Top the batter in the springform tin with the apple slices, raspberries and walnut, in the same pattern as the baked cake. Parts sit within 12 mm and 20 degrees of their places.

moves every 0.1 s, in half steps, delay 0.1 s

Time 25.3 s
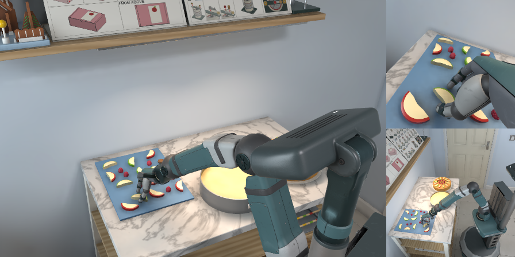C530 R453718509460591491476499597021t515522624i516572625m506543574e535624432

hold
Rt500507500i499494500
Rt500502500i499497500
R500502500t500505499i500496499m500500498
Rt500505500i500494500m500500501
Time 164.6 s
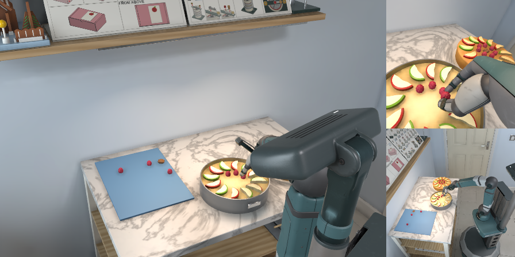C530 R545700520456588517554511584007t515530624i516560625m506544572e559616404

hold
hold
hold
R502510501500508504500
R503522499501514510500
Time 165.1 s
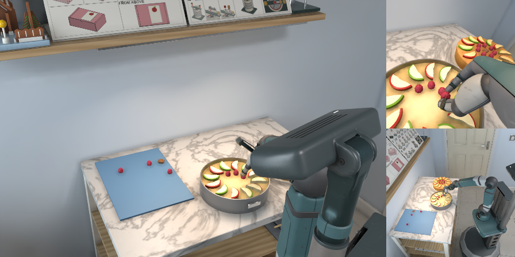C530 R546700520456588517554511583007t515530624i516560625m506544572e559616405

R503530499500514512500
R503532499499512509500
R502528501
R502522501
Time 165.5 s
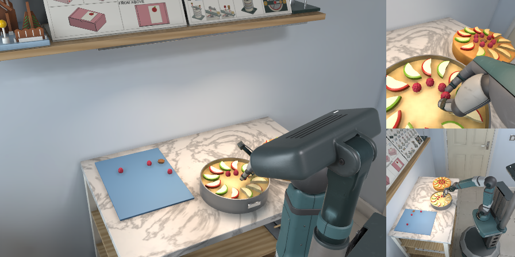C530 R546706520451585522561515578007t515530624i516560625m506544572e559616407

R502514501
R500510500i500499500m500500499
Rt500501500i500499500
Rt500499500i500501500m500500501
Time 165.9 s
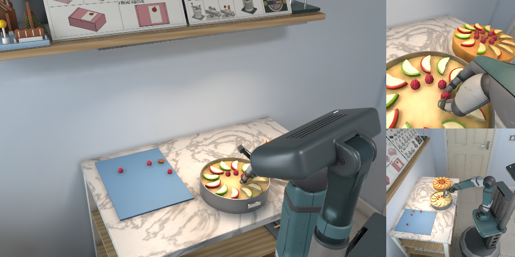C530 R546709521451585522561515578007t515530624i516560625m506544572e559616409

Rt500497500i500503500m500500501
hold
hold
Rt500501500i499503500
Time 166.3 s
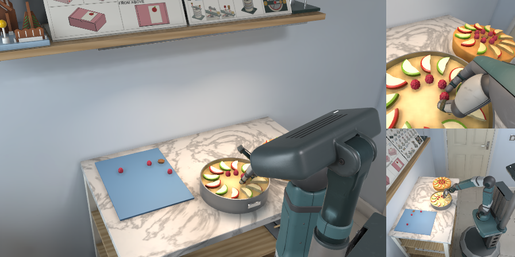C530 R546709521451585522561515578011t515528624i516563625m506544573e559616409

Rt500501500m500500501
hold
Ri500501500
hold
R500498500
R500486500
R495472504501498498500t500494500i500506500
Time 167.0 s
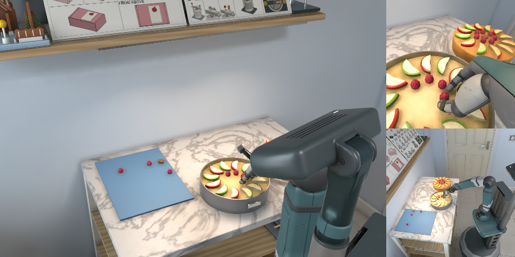C530 R546709521451585522561515578011t515528624i515565625m506544574e559616409

R474458517500486493500
R446452533501472487500
R415464549500458481500
R395482559503448476500
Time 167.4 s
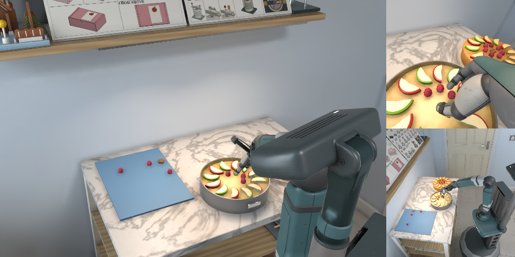C530 R539700525454588515550511586019t515523624i515570625m506544574e559616409

R385496564504446474500
R380504564504446474500
R380510564505446475500
R378514564508446475500
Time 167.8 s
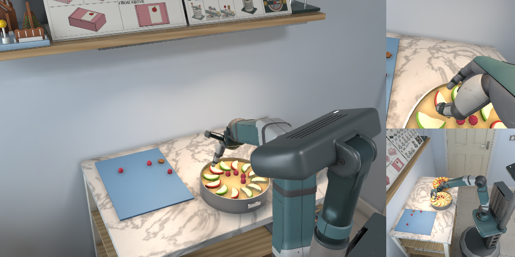C530 R517700538469595501515504599020t515523624i515571625m506544574e554619425

R379516563508448475500
R377518562510450476500
R377520562509450477500
R380522561512452477500
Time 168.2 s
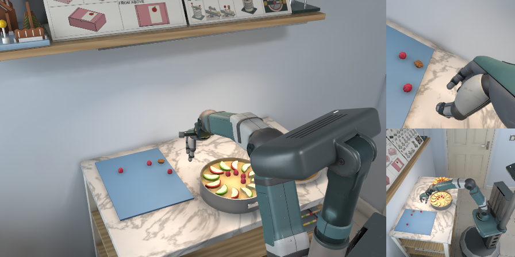C530 R493703551487599498478499597020t515523624i515571625m506544574e544627444

R387524556511456478500
R399524549511460481500
R427522536508472486500
R454516522507484492500
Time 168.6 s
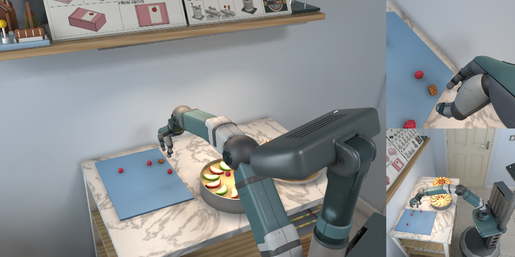C530 R472708563503600503449499586020t515523624i515571625m506544574e531641459

R478508510504492498500
hold
hold
hold
R500516500
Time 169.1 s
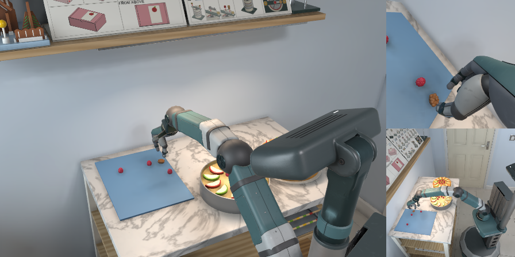C530 R468709565505600505444499583020t515523624i515571625m506544574e527647463

R500534500
R499542502
R500540500
R500528500
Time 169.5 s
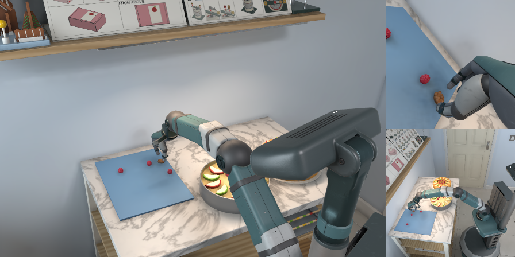C530 R468715565505600505444499583020t515523624i515571625m506544574e527648464

R500516500
R500506500
hold
hold
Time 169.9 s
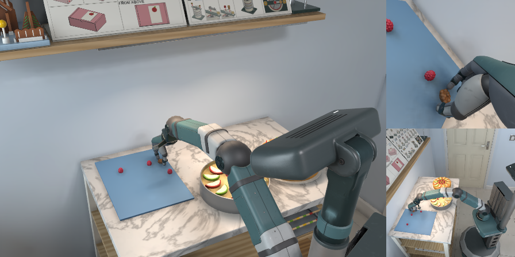C530 R468719565505600505444499583020t515523624i515571625m506544574e527649464

Rt500506500i500495500
Rt500502500i500497500
R500502500t500503500m500499499
Rt500502500i500498500m500500498
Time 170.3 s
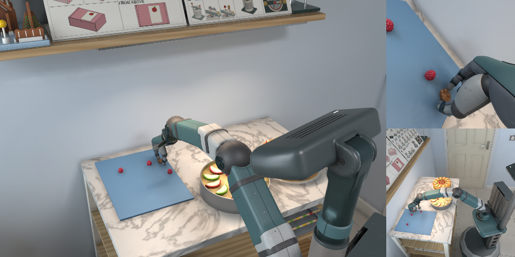C530 R468719565505600505444499583015t515526624i516568625m506544574e527649464

Rm500500497
Rt500502500
Rt500503500i500498500
hold
Rt500503499i500498499
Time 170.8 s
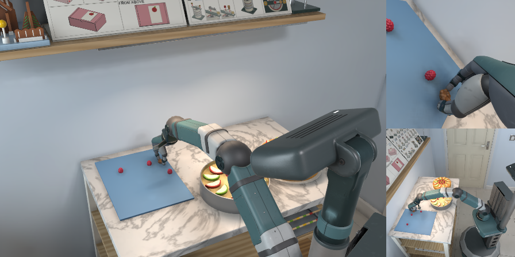C530 R468719565505600505444499583013t515527624i516566625m506544571e527649464

Ri500498499
Rt501503500
hold
Rt500502500
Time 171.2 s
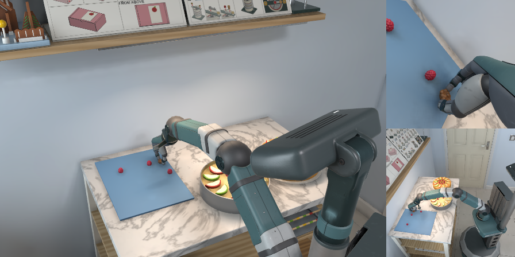C530 R468719565505600505444499583010t515529624i516564625m506544571e527649464

hold
hold
R502488501
R504472500
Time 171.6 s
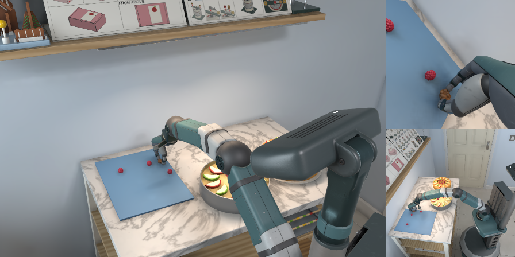C530 R468719565505600505444499583010t515529624i516564625m506544571e527649464

R523450488500494493500
R545436471499488486500
R574440453498482480500
R594452440497478475500
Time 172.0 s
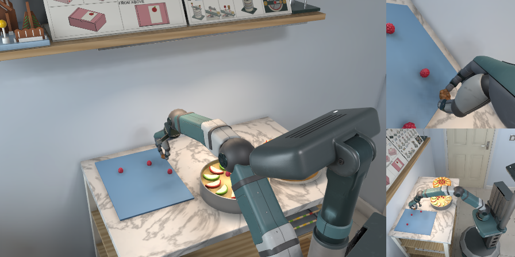C530 R473710562509599505441502581010t515529624i516564625m506544571e529644461

R605466432494474471500
R611472431494472471500
R611478431491472472500
R614482430490472473500
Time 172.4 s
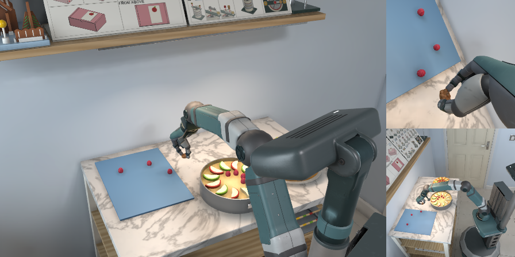C530 R494702549527596506429515569010t515529624i516564625m506544571e539631449

R615488431489474475500
R615490431488474477500
R611492436487476478500
R600496441488478481500
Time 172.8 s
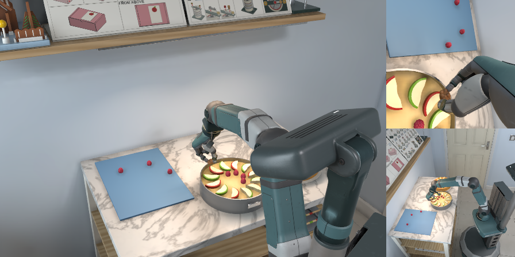C530 R518699534543590507422533553010t515529624i516564625m506544571e548623436

R574500458491484488500
R548504475493490491500
R525504489
hold
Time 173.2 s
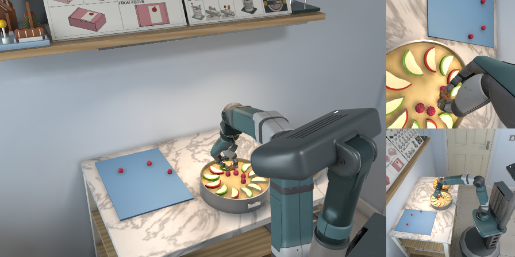C530 R533698525550586508420543541010t515529624i516564625m506544571e553620428

hold
hold
R500516500500502500500
R500530500499504502500
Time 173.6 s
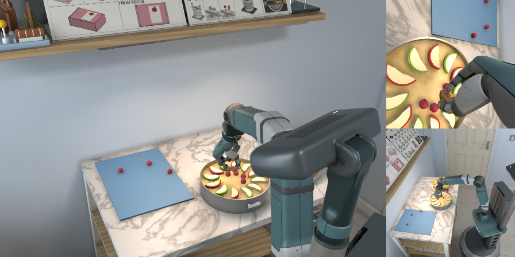C530 R535698524551586507420544541010t515529624i516564625m506544571e553619428

R500538500
R500536500
R500524500
R500514500i500499500
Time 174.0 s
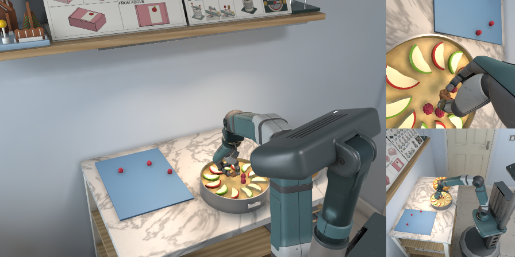C530 R535705524551586506421544542010t515529624i516564625m506544571e553620430

R500506500t500501500
Rt500499500i500501500
Rt500497500i500503500
hold
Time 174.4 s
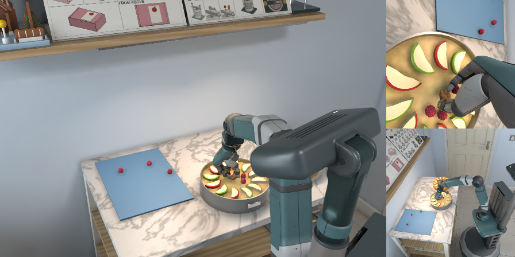C530 R535707524551586506421544542011t515529624i516565625m506544571e553620431

Rt500497500i500501500m500500501
Ri499501500m500500502
Rm500500502
Rm500500502
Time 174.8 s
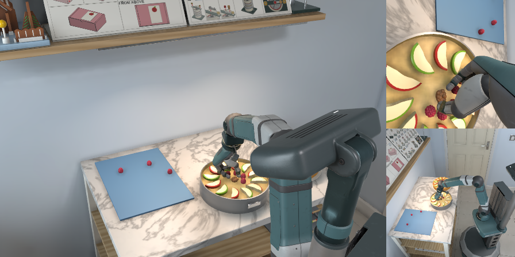C530 R535707524551586506421544542015t515525624i515567625m506544572e553620431

Ri500501500m500500502
hold
R500498500
R500488500
R495476501500502500500
R479460508503510507500
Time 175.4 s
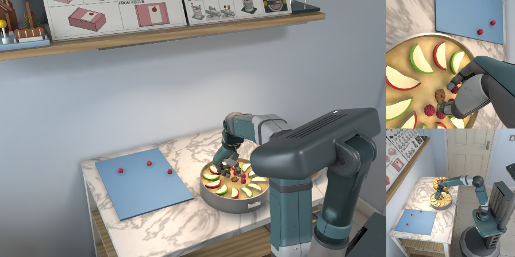C530 R535706524551586506421544542016t515525624i515569625m506543574e553620430

R459452518506520510500
R436462529508532519500
R417484537508542526500
R408502541509548531500
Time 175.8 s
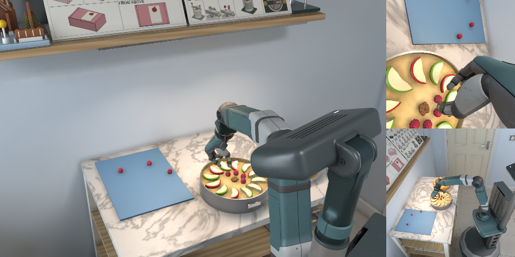C530 R524698529542591501425534557016t515525624i515569625m506543574e552620431

R408512541508546533500
R408518541507546535500
R408522541506546536500
R409524539505544538500
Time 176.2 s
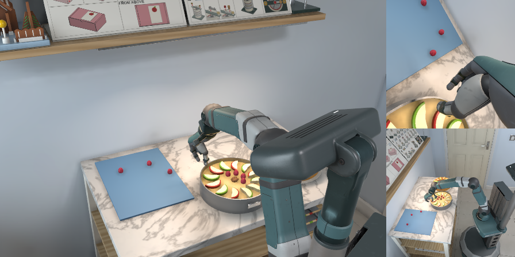C530 R505700537520598495444515581016t515525624i515569625m506543574e547623437

R411528536504544540500
R417530534503540539500
R426530530502534536500
R447524522501524526500
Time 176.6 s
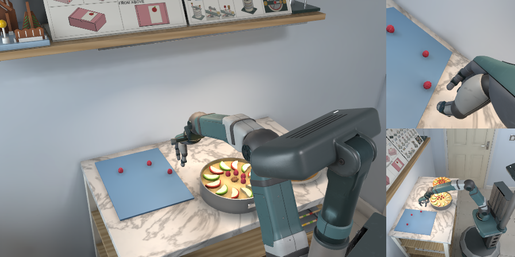C530 R486706545492600495468502595016t515525624i515569625m506543574e541627444

R468518511501514517500
R485510505502506508500
R496504500501502503500
R500500500
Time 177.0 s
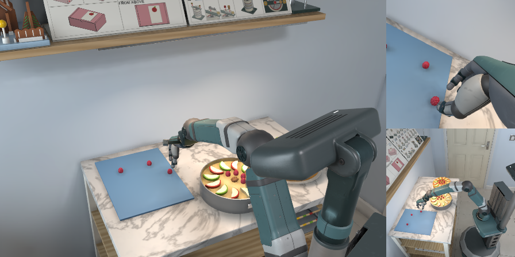C530 R480709547481598497478499597016t515525624i515569625m506543574e538630447

hold
R500504500
R496518500
R489532498500498500500
R489540498
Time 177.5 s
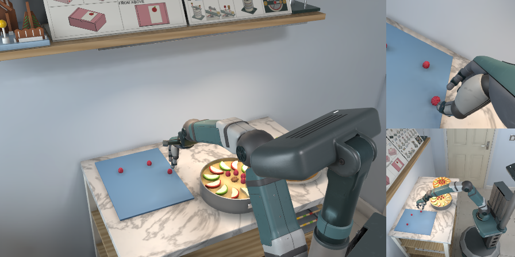C530 R479711547481598497478499597016t515525624i515569625m506543574e538630447

R494538499
R498530499
R498518499
hold
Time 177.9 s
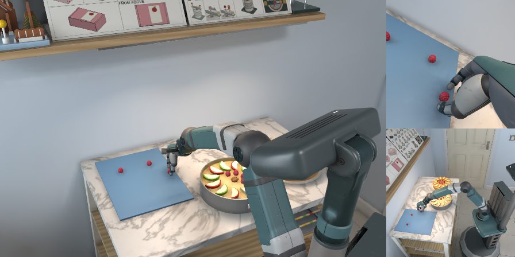C530 R478718547481598497477499597016t515525624i515569625m506543574e536632450

R500502500
Rt501505500i500497500
hold
Rt500505500i500496500
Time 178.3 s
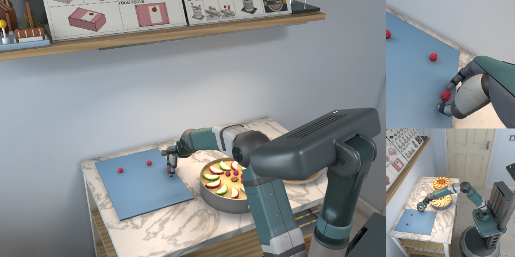C530 R478719547481598497477499597015t515526624i515568625m506543574e536632450

Rt500504500i500496500
Rt500504500i500496500
Rt500504500i500496500
Rt500504500i500496500
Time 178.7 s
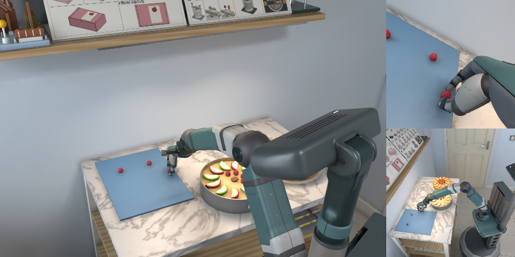C530 R478719547481598497477499597007t515531624i515564625m506543574e536632450

Rt500501499i500499499
Ri500499499m500500499
Rm500500498
Rt500502500i500499500
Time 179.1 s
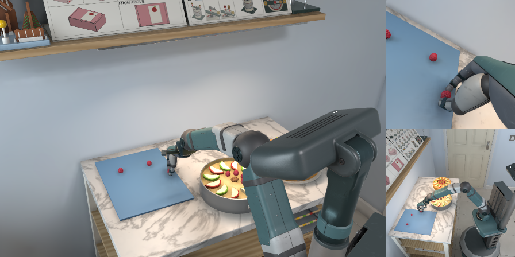C530 R478719547481598497477499597006t516532624i515563625m506544574e536632450

Rm500500498
hold
R500498500
R500488500
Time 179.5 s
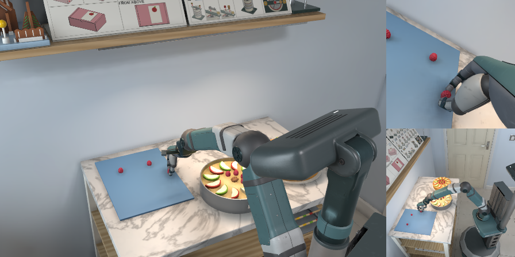C530 R478719547481598497477499597006t516532624i515563625m506544572e536632450

R504474498
R521454489500502500500i500498500
R540440480500506500500
R567442466500510500500
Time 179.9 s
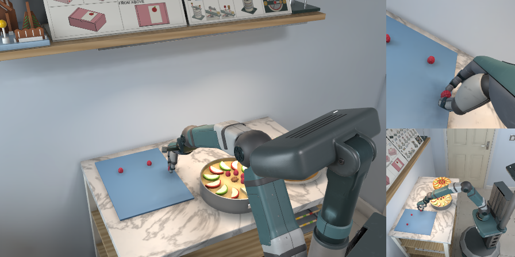C530 R479714546481598497477499597006t516532624i515563625m506544572e537630447

R590454454500512500500
R602466449500514500500
R606474447499516502500
R608482448499518502500
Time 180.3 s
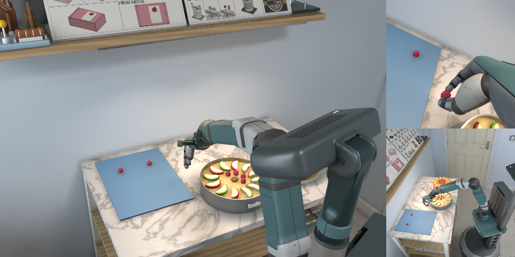C530 R496704537480598499485498599006t516532624i515563626m506544571e547622434

R609486446499520502500
R612488446498520499500
R611492447498522499500
R606496451498522499500
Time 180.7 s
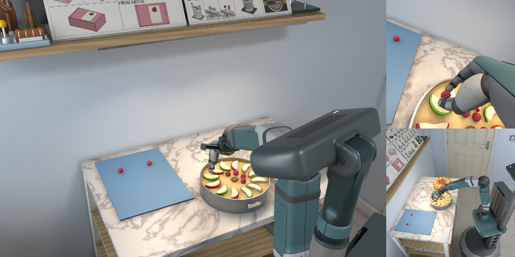C530 R518700526478598502499497600006t516532624i515563626m506544571e556617417

R595500454500520500500
R572502466500516500500
R546504481498510499500
R525504494
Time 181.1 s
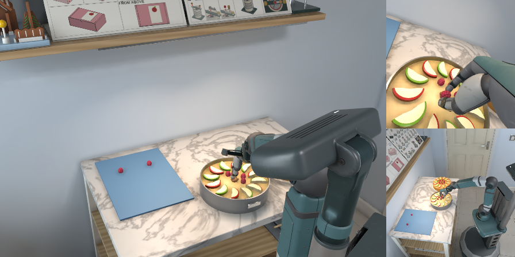C530 R536700517478597506513497599006t516532624i515563626m506544571e559616404

hold
hold
hold
hold
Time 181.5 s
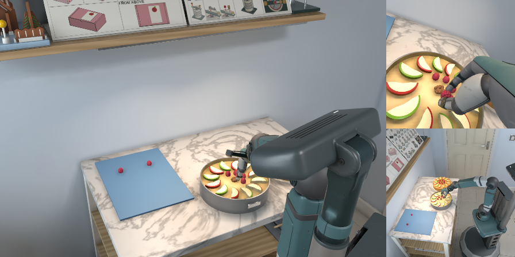C530 R539700516479598505515498599006t516532624i515563626m506544571e559616403

hold
R501516498499502502500
R501532498501504503500
R500538500
R500534500
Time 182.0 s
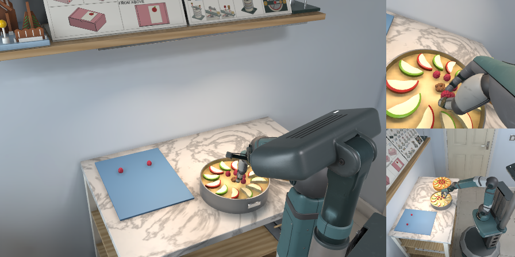C530 R539703515478597505517498599006t516532624i515563626m506544571e559616404

R500526500
R500516500t499502500
R500506500t500501500i500499500
Rt500499500i500501500
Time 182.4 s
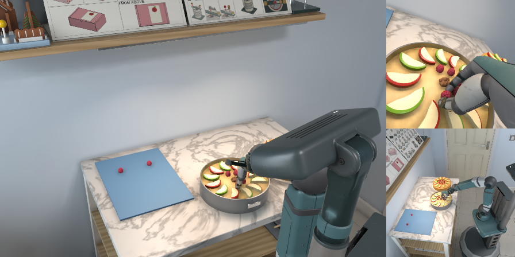C530 R539709516478597506517498599006t515532625i515563626m506544571e559616407

Rt501496500i500503500
Rt500496500i500503500
hold
Rm500500502
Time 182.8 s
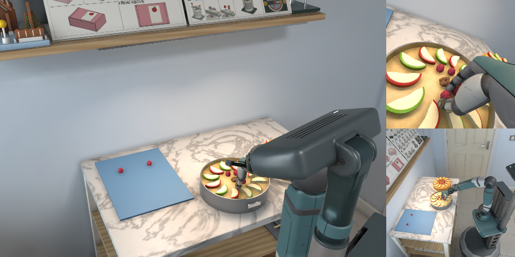C530 R539709515478597506517498599010t516529625i515565626m506544571e559616407

hold
Rm500500502
hold
hold
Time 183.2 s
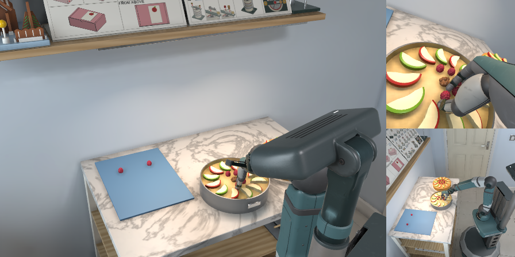C530 R539709515478597506517498599012t515528625i515566626m506544573e559616407

R500486500
R495472504500498500500t500497500i500503500
R471458518499490497500
R442454531499482495500
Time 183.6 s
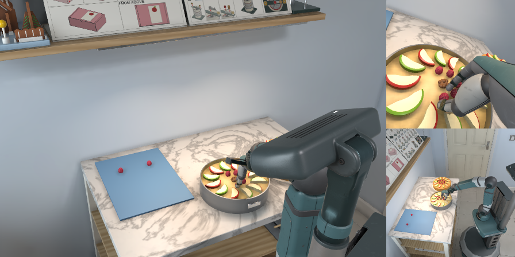C530 R539706516478597506517498599013t515528625i515567626m506544574e559616406

R411466547500472493500
R391482558501468491500
R378498564501466491500
R376506563502466492500
